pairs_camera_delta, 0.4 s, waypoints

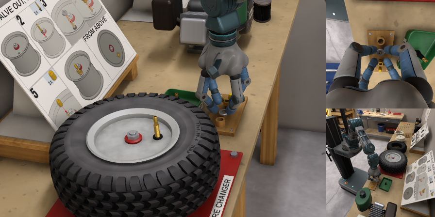R 141 -12 1267, 7 84 54, -47 -45 76, 31, tips 0 -25 157, 25 0 158, 0 25 157, -25 0 157. Camera 734, -7 -84 -54

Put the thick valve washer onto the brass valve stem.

position x=+1 y=+14 z=+9 rotation rx=-0.3 ry=+0.2 rz=-0.1 grip=-1 thumb thumb_x=+0 thumb_y=+0 thumb_z=+0 index index_x=+0 index_y=+0 index_z=-1 middle middle_x=+0 middle_y=+1 middle_z=-1 ring ring_x=-1 ring_y=+0 ring_z=-1
